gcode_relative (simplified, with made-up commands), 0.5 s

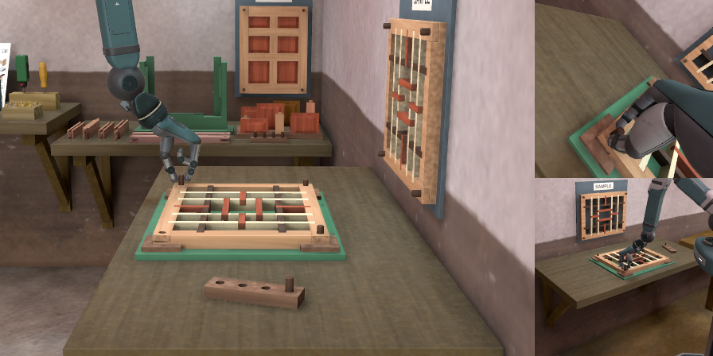R 474 -210 56, 3 4 -100, 84 -55 0, 6, tips 15 32 124, 16 60 126, 7 45 62. Base. Camera -620 -1349 413, 75 62 -22, 64 -77 1

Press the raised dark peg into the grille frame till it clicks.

G91 G1 X-2.0 Y1.4 Z14.9 A-0.9 B-1.3 C0.5 S9.8
M100 (thumb) -0.1 0.8 0.1
M100 (index) 0.1 2.9 0.1
M100 (middle) -1.0 -1.4 8.1
